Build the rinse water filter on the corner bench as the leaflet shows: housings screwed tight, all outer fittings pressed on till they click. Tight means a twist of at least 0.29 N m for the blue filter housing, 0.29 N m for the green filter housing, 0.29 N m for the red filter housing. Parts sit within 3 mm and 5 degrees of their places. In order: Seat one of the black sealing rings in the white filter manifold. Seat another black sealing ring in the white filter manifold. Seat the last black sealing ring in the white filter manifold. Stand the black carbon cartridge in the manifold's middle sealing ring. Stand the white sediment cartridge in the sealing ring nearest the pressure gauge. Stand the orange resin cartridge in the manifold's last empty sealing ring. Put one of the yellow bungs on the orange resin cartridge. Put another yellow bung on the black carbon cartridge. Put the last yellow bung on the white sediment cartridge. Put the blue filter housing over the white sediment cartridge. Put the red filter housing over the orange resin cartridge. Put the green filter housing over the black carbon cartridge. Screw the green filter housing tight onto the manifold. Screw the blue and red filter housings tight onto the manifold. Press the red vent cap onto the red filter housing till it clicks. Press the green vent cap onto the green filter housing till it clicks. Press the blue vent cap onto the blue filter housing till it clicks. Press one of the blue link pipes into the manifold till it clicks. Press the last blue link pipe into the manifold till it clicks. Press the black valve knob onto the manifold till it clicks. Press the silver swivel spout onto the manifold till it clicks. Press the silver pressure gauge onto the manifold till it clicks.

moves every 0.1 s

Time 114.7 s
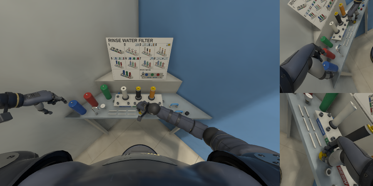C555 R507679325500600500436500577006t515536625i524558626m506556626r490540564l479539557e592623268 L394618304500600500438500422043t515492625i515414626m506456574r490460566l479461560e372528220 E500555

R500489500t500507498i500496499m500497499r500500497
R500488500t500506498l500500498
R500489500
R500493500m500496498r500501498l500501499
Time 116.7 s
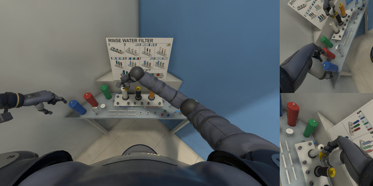C555 R480634353500600499436501576006t515536625i524558626m506556626r490542558l479540553e566607298 L394618304500600500438500422043t515492625i515414626m506456574r490460566l479461560e372528220 E500555

R475506526r500500499
R486510515
R494508507
R499503502501501501500t500507498m500497499
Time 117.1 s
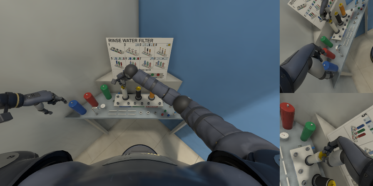C555 R474637359500600499436501577006t515536624i523558625m507556626r490542558l479541552e557604300 L394618304500600500438500422043t515492625i515414626m506456574r490460566l479461560e372528220 E500555

Rt500506498i500496498r500500501
Rl500499501
Ri499496499
R499503499501500499500r500500501
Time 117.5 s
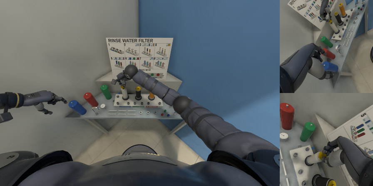C555 R474637359500600500436500577006t515535624i524558625m507556626r490542559l478540553e557605300 L394618304500600500438500422043t515492625i515414626m506456574r490460566l479461560e372528220 E500555

R499506498
R499507499
R500508500
R500508500
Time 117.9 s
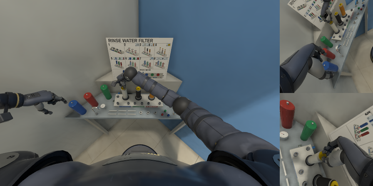C555 R473641359500600500436500577006t515535624i523558626m507556626r490542559l478540553e557606299 L394618304500600500438500422043t515492625i515414626m506456574r490460566l479461560e372528220 E500555

R500508500
hold
hold
hold
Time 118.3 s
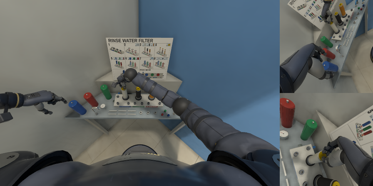C555 R473642359500600501436500577006t515535624i523558626m507556626r490542559l478540553e557606299 L394618304500600500438500422043t515492625i515414626m506456574r490460566l479461560e372528220 E500555

hold
Rt500505499i500497499m500498499
Rt500502500i500499500m500499500
Rt500499500i500501500m500501500
Rt500498500i499502500m500502500
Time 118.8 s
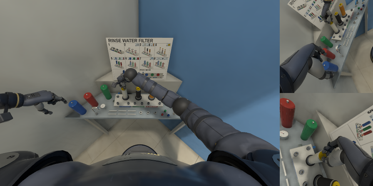C555 R473642359500600501436500577008t515534625i524558626m507556626r490542559l478540553e557606299 L394618304500600500438500422043t515492625i515414626m506456574r490460566l479461560e372528220 E500555

Rt500497500i499504500m500504500
Rt500496500i500504500m500505500
Rt500494500i500507500m500509500r500499503l500499502
Rr500499505l500499504
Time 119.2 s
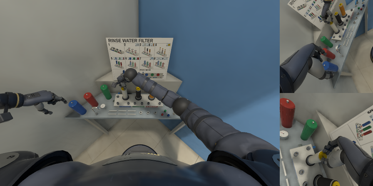C555 R473642359500600501436500577018t515530625i523563626m507562626r490542560l478540554e557606299 L394618304500600500438500422043t515492625i515414626m506456574r490460566l479461560e372528220 E500555

Ri500503500
Rm500501500r500499503l501500504
Rr500500502l501500502
Rr500500502
Rl500500501
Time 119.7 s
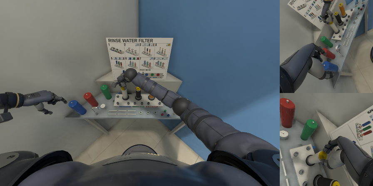C555 R473642359500600500436500577025t515527625i523566626m507567626r490541566l479539559e557606299 L394618304500600500438500422043t515492625i515414626m506456574r490460566l479461560e372528220 E500555

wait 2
Lt500501500i501499500m500500501
Lt500505500i502494500m499500511
Lt500512500i505487500m498487534
Lt500516499i506484499m499456547
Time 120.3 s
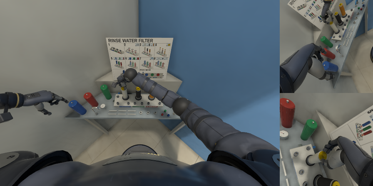C555 R473642359500600500436500577025t515527625i523566626m507567626r490541566l479539560e557606299 L394618304500600500438500422058t515501625i518404626m505451599r490460566l479461560e372528220 E500555

Lt500515498i506489499m501442537
Li504494499m502453516
Lm502475501
hold
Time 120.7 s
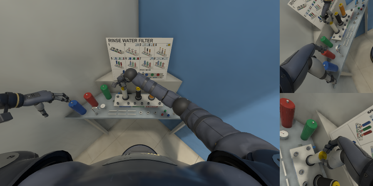C555 R473642359500600500436500577025t515527625i523566626m507567626r490541566l479539560e557606299 L394618304500600500438500422096t515512623i523396625m506397626r490460566l479461560e372528220 E500555

hold
Lm500499500
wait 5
R504492498 L497507508501502501500t500489501i501506500m500506500
R510484496 L494515517502504503500t500485501i501512500m500512500
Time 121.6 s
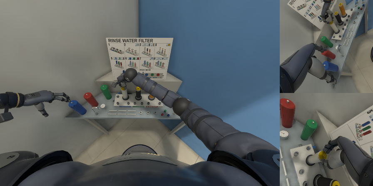C555 R474641358500600501436500577025t515527625i523566626m507567626r490541566l479539560e557606299 L393619306500600501437501422096t515510623i523397625m507395625r490460566l479461560e371530221 E500555

R524484491e526500501 L491524528504507505500t500491501i500512500m500512500
R539488485 L488530536506509506500t500494500i500505500m500505500
R549492481 L488532538506510506500i500502500m500505500
R552493480 L489531535506510507500t500496500m500501500r500500499l500500499
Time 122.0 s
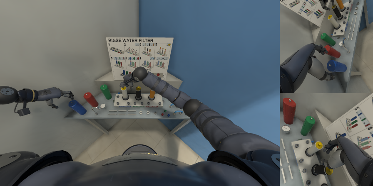C555 R489635352500600501436499577025t515527625i523566626m507567626r490541566l479539560e573608296 L388631320493599508428501431076t515498624i524408625m507406625r490460566l479461560e367546232 E500555

R552492479 L492527525505507505500t500499500m500503500r499500500l500501500
R551492478499501500500 L495521513l500500501
R551493478 L497512505r500500501l500500501
R552493479
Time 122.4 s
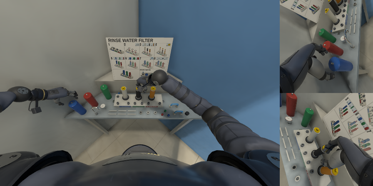C555 R511632343500600501437499578025t515527625i523566626m507567626r490541566l479539560e594609288 L385641328489599513423500436073t515497624i524409625m506409625r490460566l479461560e366556239 E500555

R552493479
R552493479
R552493479e548480469 L501500500
R551492479499501499500e547475466
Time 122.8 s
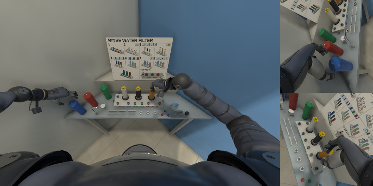C555 R533628334500600501437499578025t515527625i523566626m507567626r490541566l479539560e615603275 L385641328489599513423500436073t515497624i524409625m506409625r490460566l479461560e366556239 E500555

R550492480 L500499499
R550493480
R551494479
R552493479 L500500500
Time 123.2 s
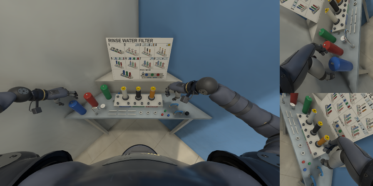C555 R556625325501600500438500578025t515527625i523566626m507567626r490541566l479539560e633588257 L385641328489599513424500436073t515497624i524409625m506409625r490460566l479461560e366556239 E500555

R551493479
R550493479
R549492479
R550492480e499404472
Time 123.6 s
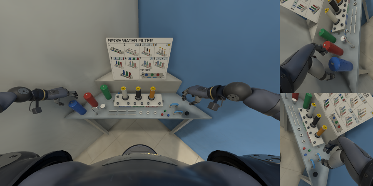C555 R578622316501600500437500578025t515527625i523566626m507567626r490541566l479539560e644552239 L385641328489599513423500436073t515497624i524409625m506409625r490460566l479461560e366556239 E500555

R551492480e489421475
R551492481500501500500e487448472
R548493483
R542494484500501501500 L502499500
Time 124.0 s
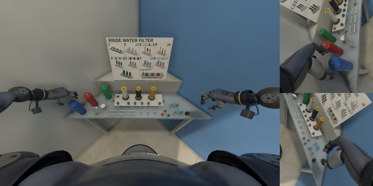C555 R600619307501600500438500579025t515527625i523566626m507567626r490541566l479539560e640528227 L385641328489599513423500436073t515497624i524409625m506409625r490460566l479461560e367556238 E500555

R530496487
R518498491
R508499496
L499501501
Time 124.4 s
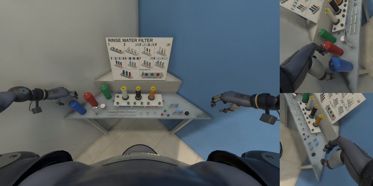C555 R609617303500600501439499579025t515527625i523566626m507567626r490541566l479539560e638528220 L385640328489598513424500436073t515497624i524409625m506409625r490460566l479461560e366556239 E500555

hold
L499500500
R500500500
hold
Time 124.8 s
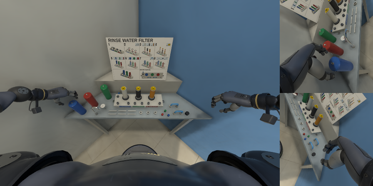C555 R609617303500600500439500579025t515527625i523566626m507567626r490541566l479539560e638528219 L385640328489599513423500436073t515497624i524409625m506409625r490460566l479461560e366556239 E500555

hold
hold
hold
hold
hold
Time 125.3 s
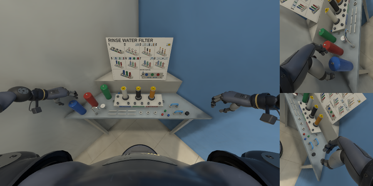C555 R609617303500600500439500579025t515527625i523566626m507567626r490541566l479539560e638528219 L385641328489599513423500436073t515497624i524409625m506409625r490460566l479461560e366556239 E500555

L501509500
L501518500500500501500
R499500500 L500523500
L499523501
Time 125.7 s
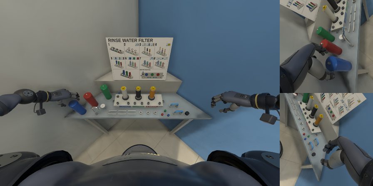C555 R609617303500600500439500579025t515527625i523566626m507567626r490541566l479539560e638528220 L385647328488598513424500436073t515497624i524409625m506409625r490460566l479461560e366559240 E500555

L500520500
L500515499
L500508499
hold
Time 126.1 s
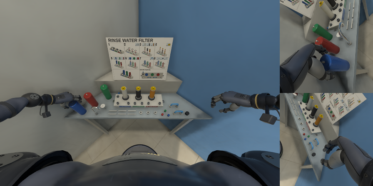C555 R609617303500600500439500579025t515527625i523566626m507567626r490541566l479539560e638528220 L385654328488598513424500436073t515497624i524409625m506409625r490460566l479461560e367563242 E500555

hold
Lt500495500i500505500m500504500
Lt500494500i500506500m500505500
Lt500494500i500506500m500505500
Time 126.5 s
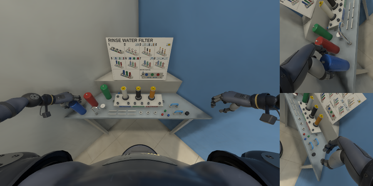C555 R609617303500600500439500579025t515527625i523566626m507567626r490541566l479539560e638528220 L385654328488598513424500436066t515493624i524413625m506412625r490460566l479461560e367563242 E500555

Lt500495500i500506500m500505500
Lt500495500i500506500m500505500
Lt500495500i500505500m500505500
Lt500496500i500505500m500505500
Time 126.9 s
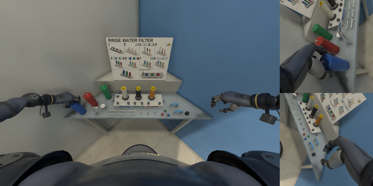C555 R609617303500600500439500579025t515527625i523566626m507567626r490541566l479539560e638528220 L385654328488598513424500436054t515488624i524420625m506419625r490460566l479461560e367563242 E500555

Lt500501500i500500501m500505500
Lm500505500
Lt500496500i500502500m500501500l500500499
Lt501486499i499507499m500504499r500499498l500500498
Lt501477497i499510498m500507498r500500497l501500497
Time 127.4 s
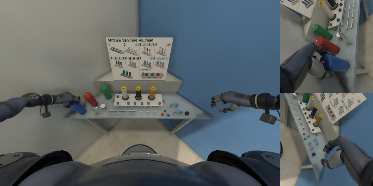C555 R609617303500600500439500579025t515527625i523566626m507567626r490541566l479539560e638528220 L385654328488598513424500436052t515488624i524421626m506421625r490460565l478461559e367563242 E500555

L500499500t502477496i499511498m500510497r500500497
L500496500t502477496i499512498m500511497r500500497l501499497
L500492500r500500497
L500491500r500500497l500500498
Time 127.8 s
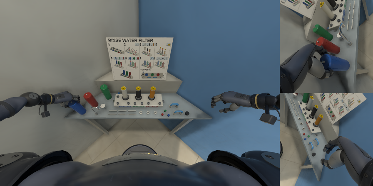C555 R609617303500600500439500579025t515527625i523566626m507567626r490541566l479539560e638528219 L385652328488598513423500436050t515487624i524421625m507422625r490460562l479460555e367562241 E500555

L500491500r500500497l500500498
L500494500
Lt501477496r500499497l500499498
hold
hold
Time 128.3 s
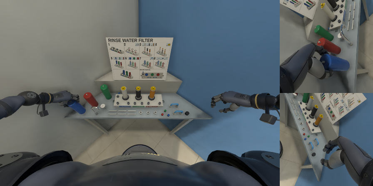C555 R609617303500600500439500579025t515527625i523566626m507567626r490541566l479539560e638528220 L385650328488598513424499436050t515487624i524421625m507421625r490459558l479460553e367561241 E500555

Lr499499498l500499498
hold
L501499500
Lr500498499
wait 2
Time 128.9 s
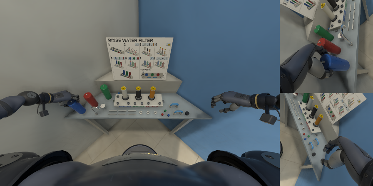C555 R609617303500600500439500579025t515527625i523566626m507567626r490541566l479539560e638528220 L385650328488598513424500436050t515487624i524421625m507421625r490457556l478459551e367561241 E500555

L500490500
L500479500
L500465500
L501455500
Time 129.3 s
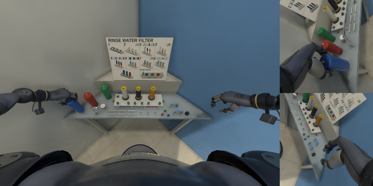C555 R609617303500600500439500579025t515527625i523566626m507567626r490541566l479539560e638528219 L386641328488598513424500436050t515487624i524421625m507421625r490457556l478459551e366556239 E500555

L500449499
L500446499
L500446500
L502447501
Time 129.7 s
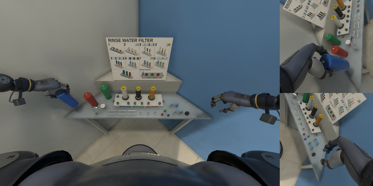C555 R609617303500600500439500579025t515527625i523566626m507567626r490541566l479539560e638528220 L385618328488598514424499436050t515487624i524421625m507421625r490457556l478459551e366547233 E500555

L513453505
L526462509
L540478514
L548492517
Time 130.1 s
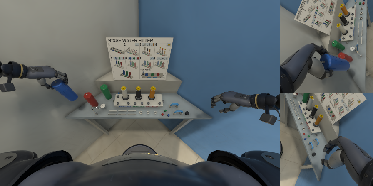C555 R609617303500600500439500579025t515527625i523566626m507567626r490541566l479539560e638528220 L396602332488598513423499436050t515487624i524421625m507421625r490457556l478459551e366548235 E500555

L552499518
L552500518500501499500
L551500518
L551499518e514534543
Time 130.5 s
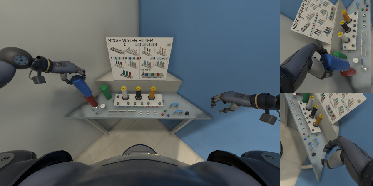C555 R609617303500600500439500579025t515527625i523566626m507567626r490541566l479539560e638528219 L419602340489599513423500436050t515487624i524421625m507421625r490457556l478459551e369566250 E500555

L552499517
L553499517
R501500499 L553500517
L552499518
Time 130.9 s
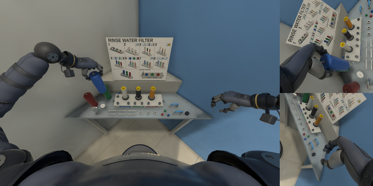C555 R609617303500600500439500579025t515527625i523566626m507567626r490541566l479539560e638528219 L442602347489599513423500436050t515487624i524421625m507421625r490457556l478459551e378578270 E500555

L551499517
R500500501 L550500516
L549500516
R500500500 L544501515
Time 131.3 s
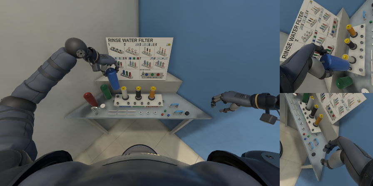C555 R609617303500600500439500579025t515527625i523566626m507567626r490541566l479539560e638528219 L461602354489599513423499436050t515487624i524421625m507421625r490457556l478459551e393583288 E500555

L531505510
L517509505
L506507501
L501502499
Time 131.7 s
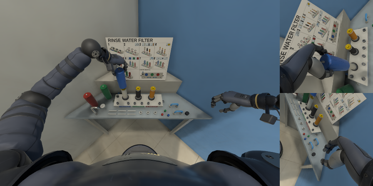C555 R609617303500600500439500579025t515527625i523566626m507567626r490541566l479539560e638528219 L473604358489599513423499436050t515487624i524421625m507421625r490457556l478459551e400585293 E500555

hold
hold
L500504501
L500510502
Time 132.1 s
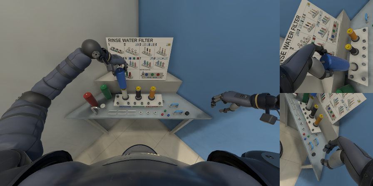C555 R609617303500600500439500579025t515527625i523566626m507567626r490541566l479539560e638528219 L473605358489599513423500436050t515487624i524421625m507421625r490457556l478459551e400586293 E500555

L500517502
L499522500
L499526500
L500529500
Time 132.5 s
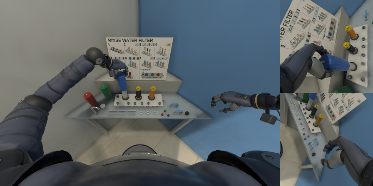C555 R609617303500600500439500579025t515527625i523566626m507567626r490541566l479539560e638528219 L473615359489599513423500436050t515487624i524421625m507421625r490457556l478459551e400590291 E500555

L500532500500500501500
L500535499
L500536500
L500535500
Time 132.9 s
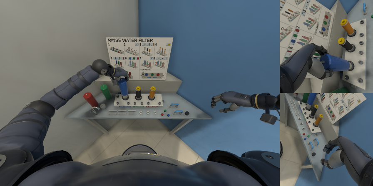C555 R609617303500600500439500579025t515527625i523566626m507567626r490541566l479539560e638528219 L473628359488598513423499436050t515487624i524421625m507421625r490457556l478459551e400596287 E500555

L500529499e501507494
L500521499
L500511500t503477496
hold
